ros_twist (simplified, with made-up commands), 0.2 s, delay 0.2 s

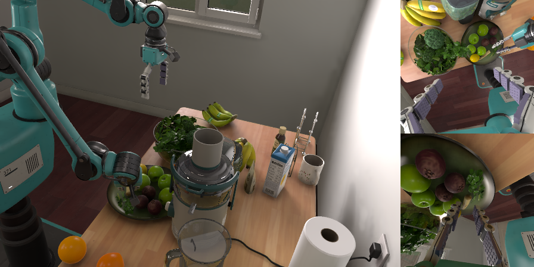R 475 93 89, -30 48 -82, -85 -53 0, 32. L 471 282 374, 0 0 -100, 0 -100 0, 116. Camera 943 -627 878, -26 80 -55, 93 36 9

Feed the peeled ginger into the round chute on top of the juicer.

right_twist: {linear: {x: -0.027, y: 0.047, z: -0.082}, angular: {x: 0.00, y: 0.00, z: 0.00}}
right_gripper: {position: 0.032}
left_twist: {linear: {x: 0.000, y: 0.000, z: 0.000}, angular: {x: 0.00, y: 0.00, z: 0.00}}
left_gripper: {position: 0.116}
